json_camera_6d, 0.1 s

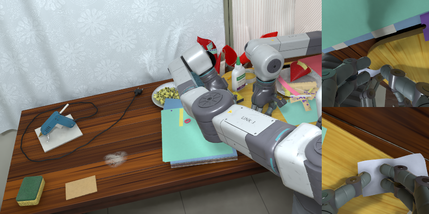R 341 48 1263, 9 80 60, -81 41 -42, 12, tips 0 -15 144, 12 14 146, -12 15 145. L 249 26 1271, 56 81 17, 51 -50 71, 13, tips 0 16 146, 12 -15 146, -12 -15 146. Camera 917, -14 -77 -62
{"right": {"position": [0.341, 0.048, 1.263], "rotation": [0.585, 0.442, -0.680, -0.806, 0.414, -0.424], "gripper": 0.012, "thumb": [0.000, -0.015, 0.144], "index": [0.012, 0.014, 0.146], "middle": [-0.012, 0.015, 0.145]}, "left": {"position": [0.249, 0.026, 1.271], "rotation": [-0.654, 0.313, 0.688, 0.506, -0.495, 0.706], "gripper": 0.013, "thumb": [0.000, 0.016, 0.146], "index": [0.012, -0.015, 0.146], "middle": [-0.012, -0.015, 0.146]}}

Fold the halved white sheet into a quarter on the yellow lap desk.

{"right": {"position": [0.343, 0.052, 1.265], "rotation": [0.590, 0.432, -0.682, -0.797, 0.447, -0.407], "gripper": 0.023, "thumb": [0.000, -0.021, 0.146], "index": [0.012, 0.019, 0.148], "middle": [-0.012, 0.019, 0.147]}, "left": {"position": [0.248, 0.026, 1.271], "rotation": [-0.654, 0.313, 0.688, 0.506, -0.495, 0.706], "gripper": 0.014, "thumb": [0.000, 0.016, 0.145], "index": [0.012, -0.015, 0.146], "middle": [-0.012, -0.015, 0.146]}}
